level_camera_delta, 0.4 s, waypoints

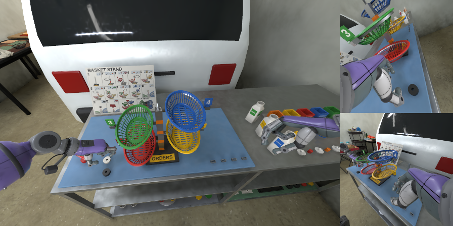R 302 332 208, -45 87 -22, -44 0 90, 17, tips 15 31 124, 24 63 125, 6 63 125, -10 40 66. L -281 530 262, 6 100 -1, -85 4 -52, 28, tips 16 -17 107, 16 -77 107, 6 -44 74, -10 -40 66. Base. Head -6 44. Camera 1387, 0 69 72, 100 0 0

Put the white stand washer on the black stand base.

R500500500500500500499t500500500m500500500r500500500 L478542527501491507499t500500500i500499500m500500500r500500500 B500500500 E499500
